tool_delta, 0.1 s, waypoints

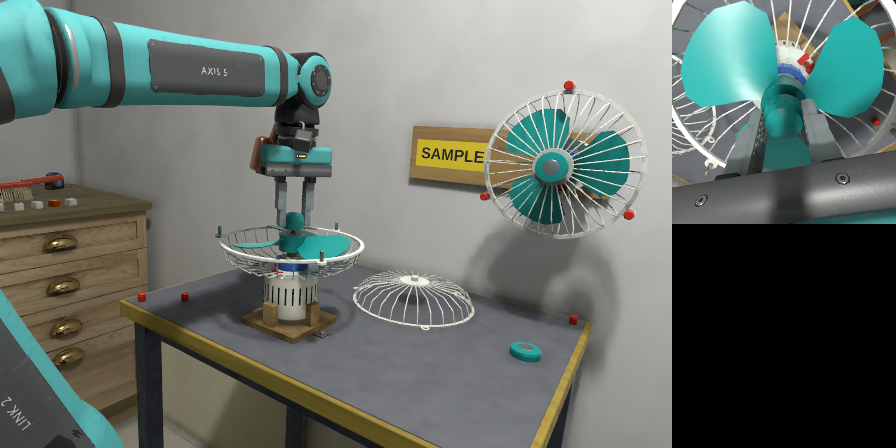R -63 147 749, 0 100 0, -91 0 -41, 32. Camera 1185, 1 20 98, 100 -6 0

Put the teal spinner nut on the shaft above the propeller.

R500500501500500501494
